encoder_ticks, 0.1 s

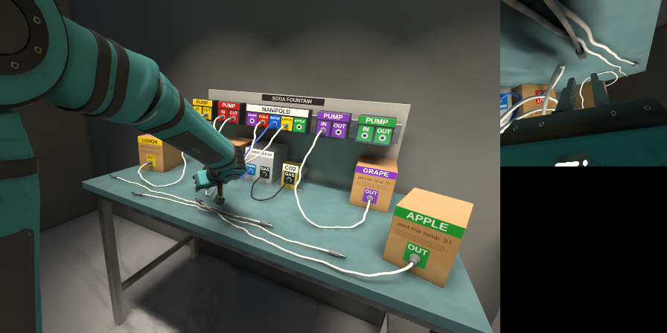R joints 5 3 118 63 48 -99, 737 92 846, 46 63 -63, -81 59 0, 26. Base. Camera 8 -290 1198, 91 27 -31, 30 -95 6
2102,2085,3385,2768,2593,922,26,0,0,2048

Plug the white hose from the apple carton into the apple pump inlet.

2102,2090,3388,2773,2594,911,20,0,0,2048
